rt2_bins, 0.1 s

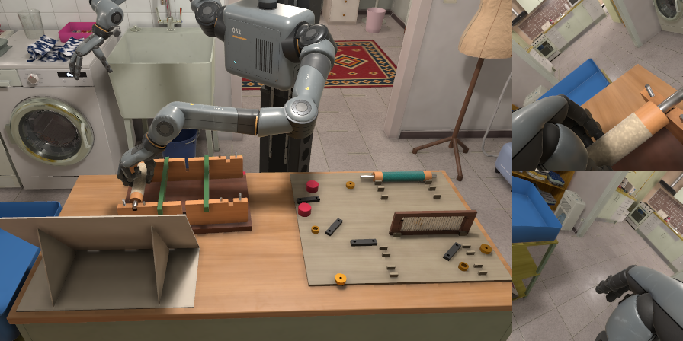R 425 -511 223, 0 0 -100, 91 -42 0, 96, tips 17 -13 122, 29 106 123, 6 107 125, -18 107 121. L 654 -8 105, 0 -1 -100, -67 74 0, 27, tips 17 -25 123, 26 -69 124, 6 -69 124, -14 -42 56. Base. Camera 1205 819 839, -64 -48 -60, -60 80 1

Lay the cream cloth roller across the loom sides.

0 128 128 128 128 128 128 0 128 128 128 128 128 128 128 128 128 128 128 128 129 128 126 128 128 128 222 128 128 128 128 128 128 128 128 128 128 128 128 128 128 128
